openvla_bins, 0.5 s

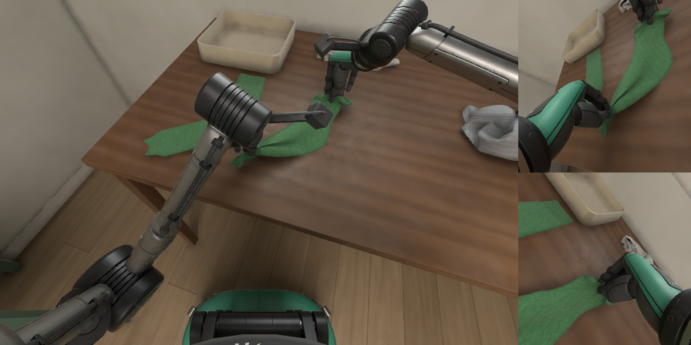R 182 -199 540, 0 53 85, -10 -85 52, 1, tips 15 36 125, 21 51 126, 2 51 125, -13 47 122, -28 49 109. L -18 -50 446, -1 53 85, 4 85 -53, 0, tips 16 -42 124, 20 -57 125, 5 -53 126, -13 -48 121, -28 -50 109. Base. Head 0 45. Camera 1197, 0 -54 -84

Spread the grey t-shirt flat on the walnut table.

128 115 108 128 128 128 0 128 128 128 128 128 128 128 128 128 128 128 128 128 128 128 129 115 108 128 128 128 0 128 128 128 128 128 128 128 128 128 128 128 128 128 128 128 128 128 128 128 128
